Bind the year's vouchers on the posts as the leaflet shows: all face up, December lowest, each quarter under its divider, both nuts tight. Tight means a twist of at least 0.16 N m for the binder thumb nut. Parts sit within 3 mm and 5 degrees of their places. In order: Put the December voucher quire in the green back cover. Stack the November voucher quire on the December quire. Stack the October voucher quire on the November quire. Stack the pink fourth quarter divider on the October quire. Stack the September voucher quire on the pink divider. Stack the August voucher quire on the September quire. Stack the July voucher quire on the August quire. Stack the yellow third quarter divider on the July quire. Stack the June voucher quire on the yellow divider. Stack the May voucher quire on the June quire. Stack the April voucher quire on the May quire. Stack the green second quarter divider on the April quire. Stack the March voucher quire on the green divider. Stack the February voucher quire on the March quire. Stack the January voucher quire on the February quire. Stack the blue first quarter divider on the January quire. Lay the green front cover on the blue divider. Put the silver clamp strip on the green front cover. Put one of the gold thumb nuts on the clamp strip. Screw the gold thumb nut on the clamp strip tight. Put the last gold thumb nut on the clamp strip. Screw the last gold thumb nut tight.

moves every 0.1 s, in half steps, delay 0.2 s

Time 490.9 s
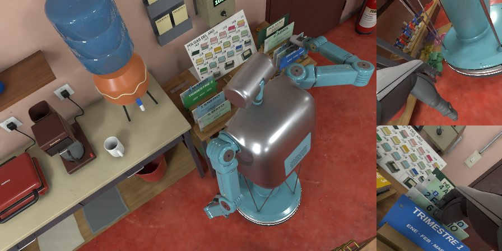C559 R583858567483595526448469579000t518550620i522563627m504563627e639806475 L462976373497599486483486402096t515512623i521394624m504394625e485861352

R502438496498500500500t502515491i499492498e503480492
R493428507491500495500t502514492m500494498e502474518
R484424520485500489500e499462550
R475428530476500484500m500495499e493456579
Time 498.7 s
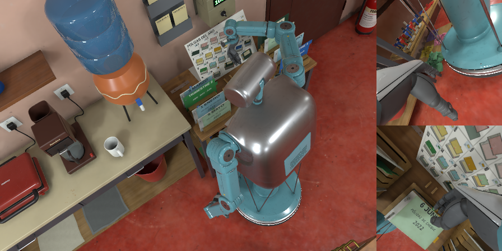C559 R507853548541571442460571558021t515530624i522566628m504565628e566803545 L462976373497599486483486402096t515512623i521394624m504394625e485861352

R486452459527520514500
R482460459527520514500e510476501
R478466458529520513500
R476470456529520513500
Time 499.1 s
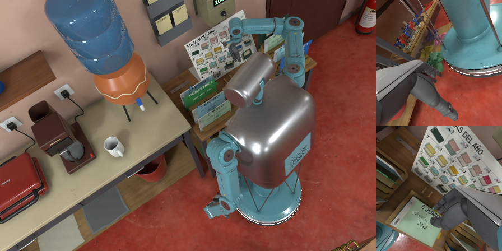C559 R505840541526584453463553576021t515529624i522566628m504565628e574797545 L462976373497599486483486402096t515512623i521394624m504394625e485861352

R474472456529520513500
R476474458527520512500
R481480464523516510500e464482501
R485486473517512508500e474474500
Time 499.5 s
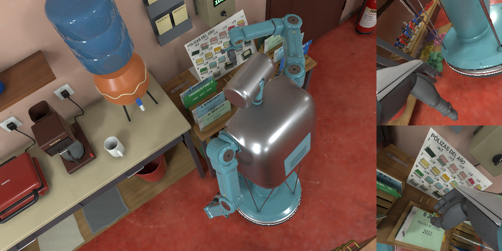C559 R499834533511595470472532591021t515529624i522566628m504565628e571794545 L462976373497599486483486402096t515512623i521394624m504394625e485861351

R493492487e488480499
R498498496502502502500
R500500500
hold
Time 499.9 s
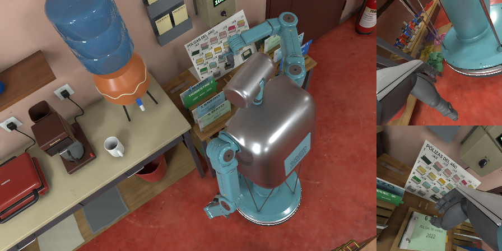C559 R496831529504598480477521595021t515529624i522566628m504565628e566789545 L462976373497599486483486402096t515512623i521394624m504394625e485861352

B499500501
B496499509
B491497525
B484495541
B479493554
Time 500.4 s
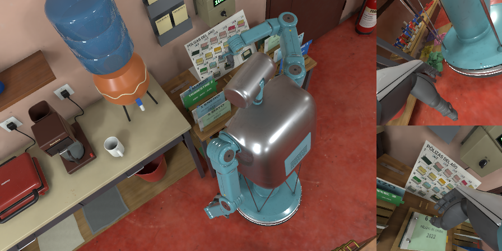C559 R496832528504598480476521595021t515529624i522566628m504565628e565789545 L463976372498599486484486402096t515512623i521394624m504394625e486861351

B476492562
B474492566
B475492564
B478493556
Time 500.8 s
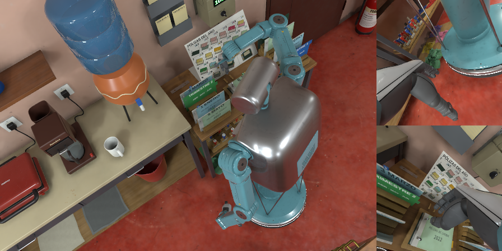C559 R487831516508598481462521590021t515529624i522566628m504565628e552789544 L478976357500599486499486401096t515512623i521394624m504394625e504861340

B483494544
B489496530
B495499513
hold
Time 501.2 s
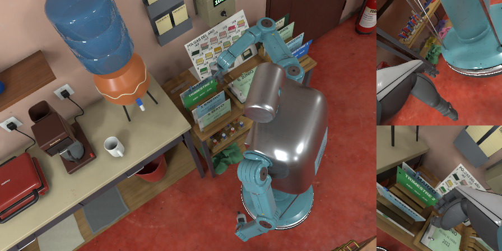C559 R479831502511598483447521582021t515529624i522566628m504565628e538789540 L498976343502599486516486402096t515512623i521394624m504394625e526861331

hold
hold
hold
hold
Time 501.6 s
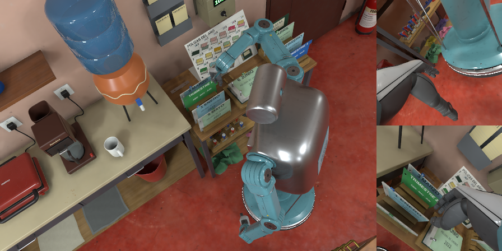C559 R478831500511598483445521581021t515529624i522566628m504565628e537789540 L500976342502599486519486403096t515512623i521394624m504394625e529861330

R492506483507500505500t500501501i499492498m500493498e479490490
R483512463515500511500t500504501e454478478
R473518444521500514500t500505500m500495498e431470466
R468524435526502518500e411464448
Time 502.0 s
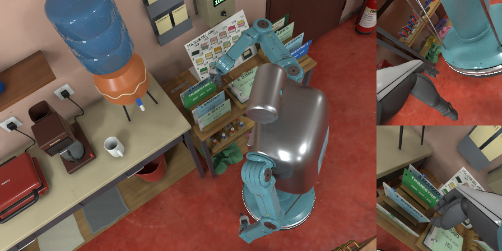C559 R477832497509599486445517582017t515529625i521561627m504561627e535789539 L500976342502599486519486403096t515512623i521394624m504394625e529861330

R467528431528502520500t501505499i500496499m500498499e401460431
R472530432530502519500t500502500i500499500m500500499e400460415
R482538439530500519500e407472406
R491546449528500518500m500501500e419480403
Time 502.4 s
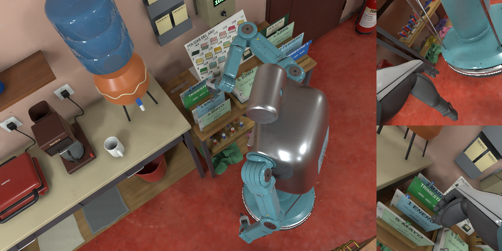C559 R470838484496600505445494583007t515535624i521556625m504557625e518781529 L500976342503599486519486403096t515512623i521394624m504394625e529861330

R501546464521500514500i500501500e438490415
R506538479515500513500t500501500e461506445
R507522491e481512472
R504508498502500502500e493506489
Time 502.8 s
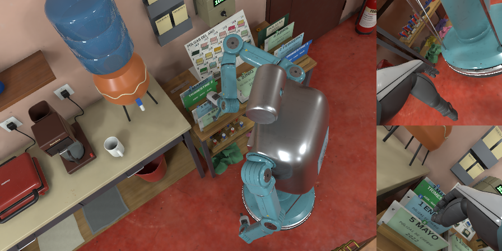C559 R468847476484596524447472580008t515535625i521557626m504558625e500777509 L500976342503599486519486403096t515512623i521394624m504394625e530861330

hold
hold
R498512500
R496524502
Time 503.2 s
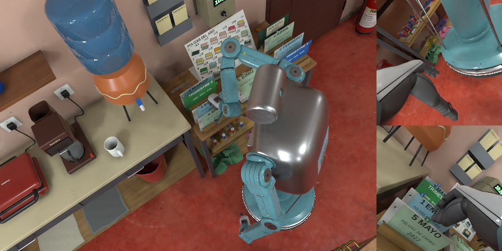C559 R468849475482595526448469579007t515536624i521558626m504558625e498778506 L500976342503599486519486403096t515512623i521394624m504394625e530861330

R496528502
R498526500
R500524500
R502524500
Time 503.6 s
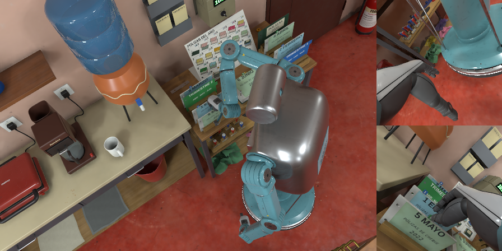C559 R467853475483595526448469579007t515536624i521558626m504558625e497781506 L500976342503599486519486403096t515512623i521394624m504394625e530861330

R500522500
R500520500
R500516500
R500514500
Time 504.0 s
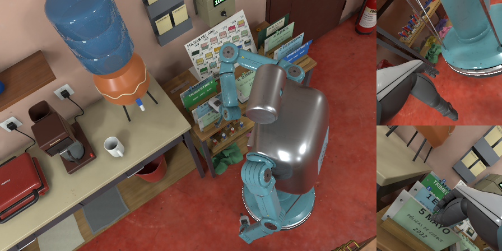C559 R468858475483595526448469579007t515536624i521558626m504558625e496785505 L500976342503599486519486403096t515512623i521394624m504394625e530861330

R502514498
R504514496
R502510496
hold
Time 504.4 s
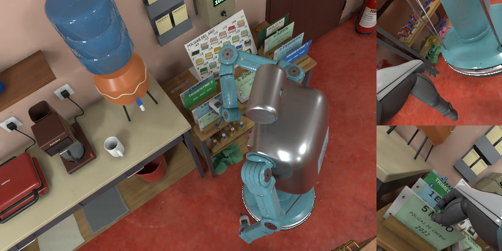C559 R468861475483595526448469579007t515536624i521558626m504558625e495787504 L500976342503599486519486403096t515512623i521394624m504394625e530861330

R500500500
hold
Rt502511497
Rt504520492
Rt504520491
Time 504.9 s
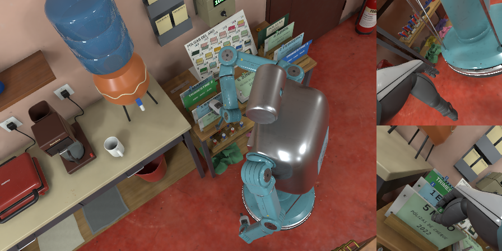C559 R468862475483595526448469579006t515536624i521558626m504558625e495788504 L500976342503599486519486403096t515512623i521394624m504394625e530861330

Rt504520490
Rt503519489
Rt503519489
Rt503519489
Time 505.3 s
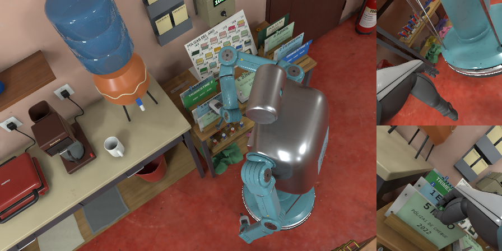C559 R468862475483595526447469579000t518548620i521562627m504562626e495788504 L500976342503599486519486403096t515512623i521394624m504394625e530861330

Rt503519489
Rt502518488
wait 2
R502486498e500486496
R505470493
R505452491
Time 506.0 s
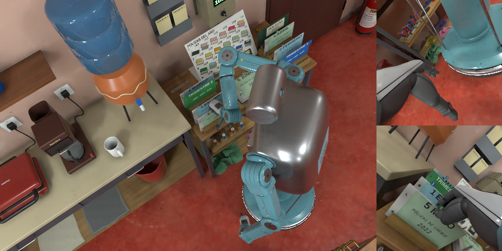C559 R468862474483595526447469579000t518551618i521564627m504564627e495788504 L500976342502599486519486403096t515512623i521394624m504394625e530861330

R502440496
R495428509493500495500e526438526
R490422521485500489500e546414540
R483426534476502484500e564424560
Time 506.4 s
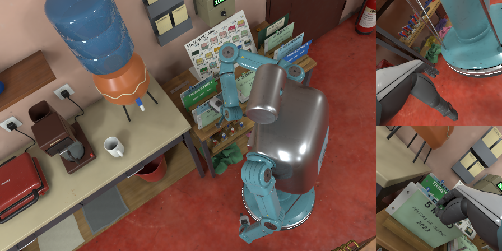C559 R469853473482595526448469579000t517553617i521565627m504565627e496783504 L500976342502599486519486403096t515512623i521394624m504394625e530861330

R478432544472502478500e577450573
R474436549470500479500e579472575
R476438548468498479500e574484563
R485444552468500481500e569492554
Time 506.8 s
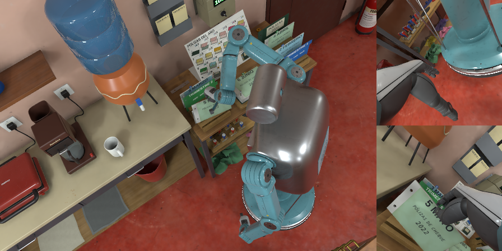C559 R466838479493599511446487583000t518554616i521567627m504564627e508768516 L500976342502599486519486403096t515512623i521394624m504394625e529861330

R493454555468500481500
R508472564468500479500
R525488570470500479500
R543508576470500481500
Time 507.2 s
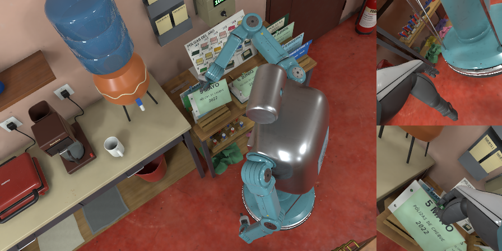C559 R463826489508599487446515583000t518554616i521567627m504564627e523766528 L500976342503599486519486403096t515512623i521394624m504394625e530861330

R554522579470500481500
R560530581472500480500e576534535
R560532581472500480500
R562530581472500480500
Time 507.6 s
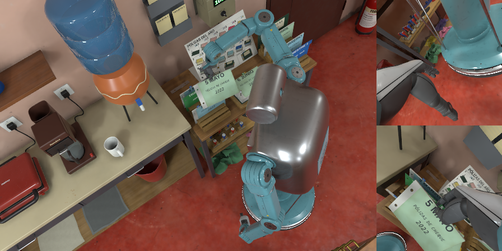C559 R472827504522591465450541576000t518554616i521567627m504564627e538774538 L500976342502599486519486403096t515512623i521394624m504394625e530861330

R562532583472498478500
R562532581472498480500
R561534579470500481500
R563540575468498483500
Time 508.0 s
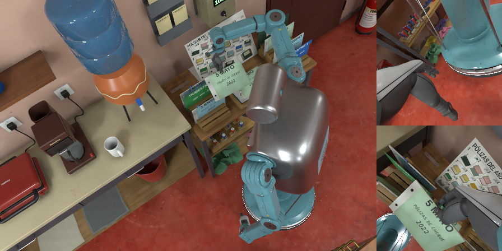C559 R485833521535578447457563565000t518554616i521567627m504564627e552781542 L500976342502599486519486403096t515512623i521394624m504394625e529861330

R567546568468494485500
R567554556467492491500
R564560544467490495500
R553564531472490499500e502524502
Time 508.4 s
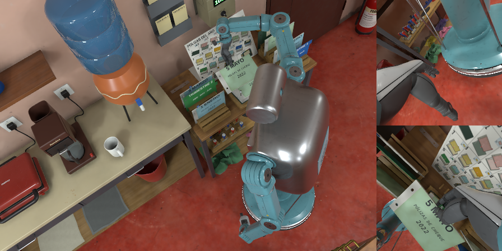C559 R500841536544558432465581547000t518554616i521567627m504564627e559788544 L500976342503599486519486403096t515512623i521394624m504394625e529861330

R538562521480492500500e494518501
R521548510490496499500
R506534503
R500518500500500500500
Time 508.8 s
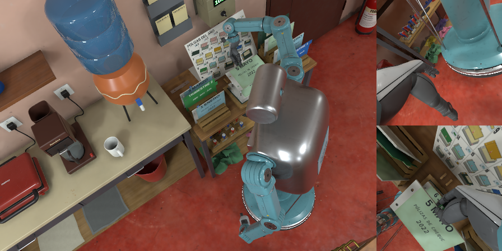C559 R511853543550542424464590527000t518554616i521567627m504564627e560793544 L500976342503599486519486403096t515512623i521394624m504394625e530861330

hold
hold
hold
R500504500500498500500
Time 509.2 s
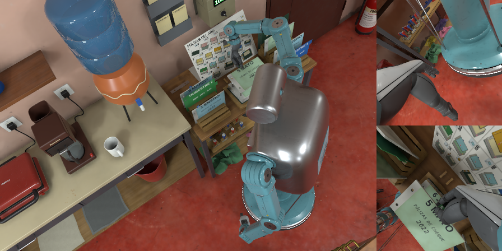C559 R512858543550541424464590525000t518554616i521567627m504564627e559795544 L500976342503599486519486403096t515512623i521394624m504394625e529861330

R500510500
R498514500502496502500
R498518500502494502500
R500518500
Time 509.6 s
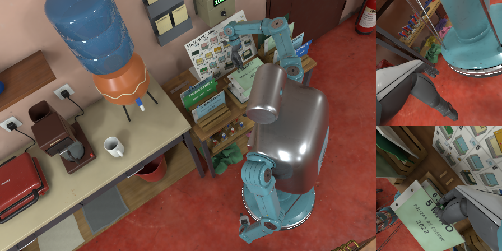C559 R512859543551542424464590525000t518554616i521567627m504564627e559795544 L500976342503599486519486403096t515512623i521394624m504394625e529861330

R500520502
R500518500
R500518500502500500500
R500518500
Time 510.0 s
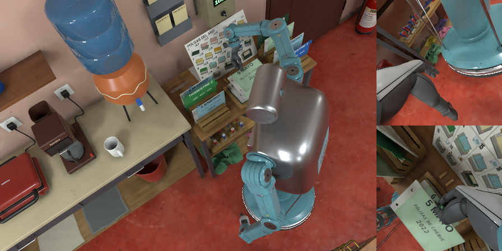C559 R512863544552543426463589525000t518554616i521567628m504564627e557796544 L500976342503599486519486403096t515512623i521394624m504394625e529861330

R500518500
R500514500
R500510500
hold
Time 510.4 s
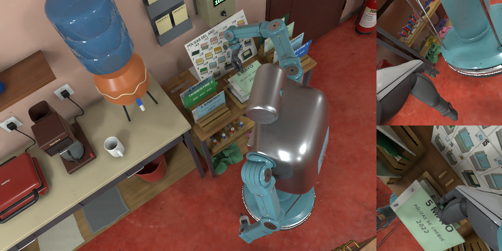C559 R512867544552543426463589526000t518554616i521567628m504564627e556797544 L500976342503599486519486403096t515512623i521394624m504394625e529861330

hold
hold
R500518500
R498534500498498500500
R500528500
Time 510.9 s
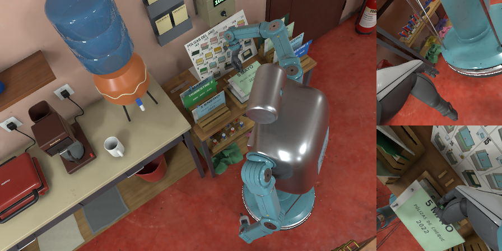C559 R512868544552543427463589526000t518554616i521567628m504564627e556798544 L500976342503599486519486403096t515512623i521394624m504394625e529861330

hold
R500500500
hold
Rt499493502i500499500m500499500
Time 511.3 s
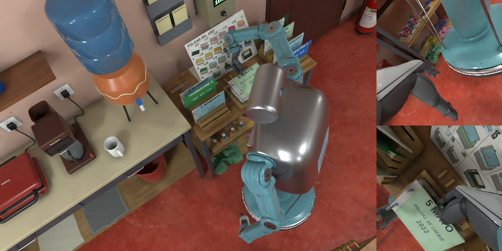C559 R512873544553543427462589525000t518554616i521567628m504564627e554800543 L500976342503599486519486403096t515512623i521394624m504394625e529861330

Rt500491501i500499500m500499500
Rt500492501i500499500m500499500
Rt500491501
Rt498490502i500500499m500500499
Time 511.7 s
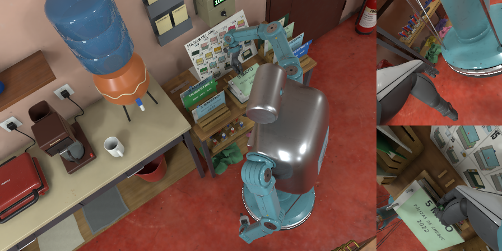C559 R512873544553543427462589525001t518550617i521567628m504564627e554800543 L500976342503599486519486403096t515512623i521394624m504394625e529861330

Rt498494502i500500499
Ri500500501
Ri500500501
R500500500i500499500m500499500
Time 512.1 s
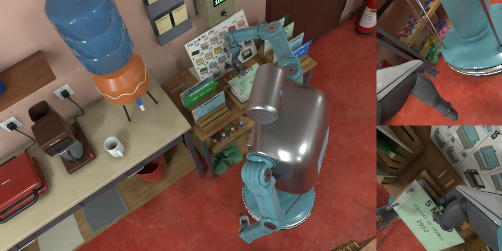C559 R512873544553543427462589525012t517539619i521567627m504564627e554800543 L500976342503599486519486403096t515512623i521394624m504394625e529861330

hold
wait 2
R496500504502500502500
R493500509504500504500
R491500515504500504500
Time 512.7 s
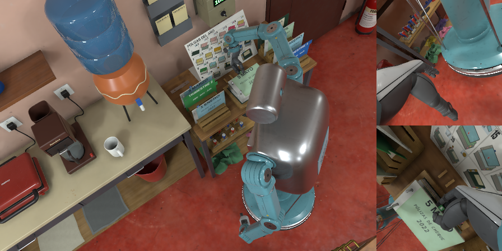C559 R512873544553543427462589525012t516539619i521568628m504565627e554800543 L500976342503599486519486403096t515512623i521394624m504394625e529861330

R490500517506500503500
R488500517506500503500
R488498517507500505500
R488488519511500507500
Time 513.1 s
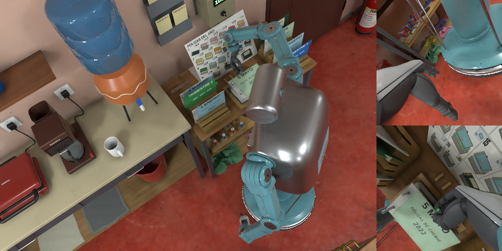C559 R510873547552547428460587528012t516539619i521568628m504564627e553800543 L500976342503599486519486403096t515512623i521394624m504394625e529861330

R488470519515502509500
R497440514519502510500e545460506
R511412509523504510500t499496502
R527402508523510506500t498493504
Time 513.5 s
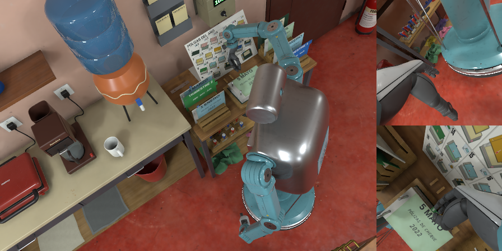C559 R507869551548556433456582536012t516539619i521567628m504564627e554798543 L500976342503599486519486403096t515512623i521394624m504394625e529861330

R539404508520514502500
R550412517520514502500t499495502
R555420529522512504500t499497501
R560432543523508506500
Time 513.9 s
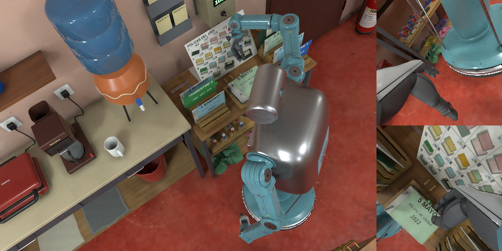C559 R513849553541569440455572553019t514532623i521567628m504564627e570791544 L500976342503599486519486403096t515512623i521394624m504394625e530861330

R563442552523506510500
R566454562525504514500
R566462566526500516500
R567468570526500516500
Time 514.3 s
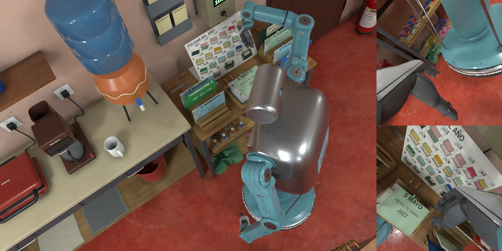C559 R526836563532581451455558567021t514530624i521567628m504564627e585792540 L500976342502599486519486403096t515512623i521394624m504394625e530861330

R565470570526500516500
R565470570528500518500e542522474
R567472570528500518500e538528476
R569474568528500518500
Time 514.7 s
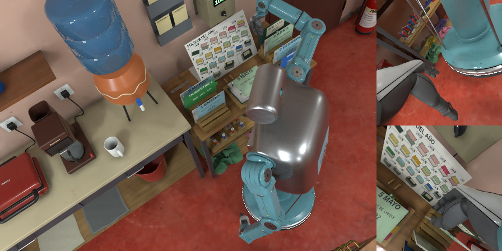C559 R540829579521592468449539577021t514530624i521567628m504564627e597796536 L500976342502599486519486403096t515512623i521394624m504394625e530861330

R570476566530500517500
R569482554530500519500
R568490538530500519500
R561502512532500519500
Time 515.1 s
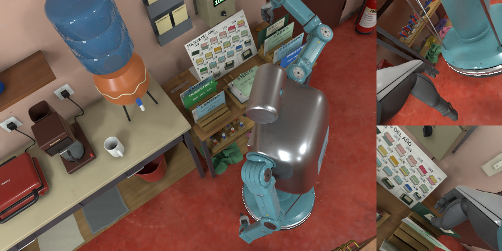C559 R554824594508599488446514583021t514530624i521567628m504564627e605801530 L500976342503599486519486403096t515512623i521394624m504394625e529861330

R555514491532500519500e552564433
R543516482526500516500e538562438
R529514483517500512500
R513510491
